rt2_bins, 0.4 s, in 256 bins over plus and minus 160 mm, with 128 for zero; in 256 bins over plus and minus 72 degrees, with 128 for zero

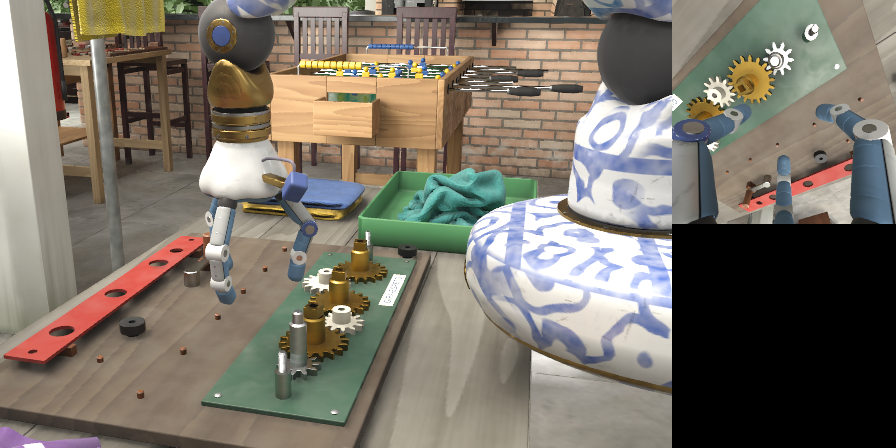R 456 111 115, 0 -2 -100, 90 43 -1, 82, tips 0 -50 147, 42 24 147, -43 24 147. Base. Camera 170 784 397, 26 -92 -30, -96 -27 0

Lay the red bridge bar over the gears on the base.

0 160 112 128 127 128 47 97 128 128 128 128 128 128 128 128 128 128 128 128
